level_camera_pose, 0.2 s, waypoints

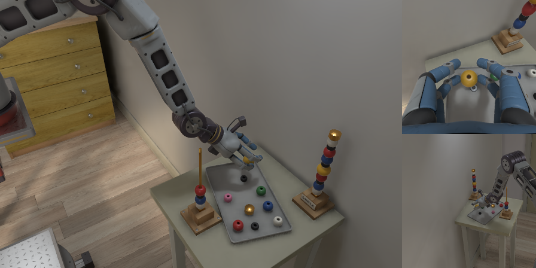R 150 668 734, 73 66 17, 22 1 -98, 29, tips 18 -23 147, 18 22 147, -18 24 147, -18 -25 147. Camera 761, 0 62 78, 100 0 0
R538667434573566517522501402029t500500500i500500500m500500500r500500500

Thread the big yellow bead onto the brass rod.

R534656427574566510513501401029t500500501i500501500m500496499r500505499
